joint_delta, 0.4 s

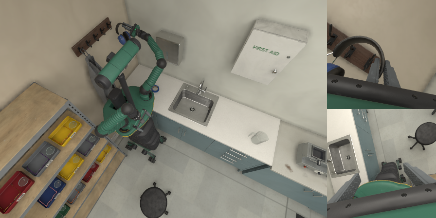R joints 86 42 143 84 -31 111 -133, 320 -179 1651, 21 19 -96, -1 -98 -20, 110. L joints 51 43 -99 89 -62 35 120, -335 557 1794, -97 -4 24, 6 93 37, 12. Torso joints 937. Base. Camera 659 -500 2669, -24 42 -88, 89 46 -2

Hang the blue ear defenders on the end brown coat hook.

R492498486494497498493500 L484501491507498504498488 B431501504
